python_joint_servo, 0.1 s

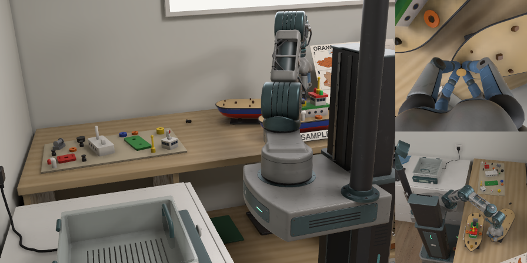R joints 110 12 34 71 1 75 -39, -242 -547 104, 0 0 -100, 11 -99 0, 12, tips 0 -15 157, 16 0 157, 0 16 157, -15 0 157. Torso joints 577. Base. Camera 548 1013 557, -22 -92 -32, -97 25 -4
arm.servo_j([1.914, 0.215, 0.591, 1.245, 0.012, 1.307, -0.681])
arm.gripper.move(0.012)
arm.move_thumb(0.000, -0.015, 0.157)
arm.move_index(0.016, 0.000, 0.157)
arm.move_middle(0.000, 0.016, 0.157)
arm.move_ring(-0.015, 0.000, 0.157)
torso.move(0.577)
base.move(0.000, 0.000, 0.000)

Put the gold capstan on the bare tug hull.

arm.servo_j([1.912, 0.217, 0.597, 1.251, 0.011, 1.295, -0.680])
arm.gripper.move(0.000)
arm.move_thumb(0.000, -0.008, 0.154)
arm.move_index(0.003, 0.000, 0.150)
arm.move_middle(0.000, 0.004, 0.151)
arm.move_ring(-0.002, 0.000, 0.151)
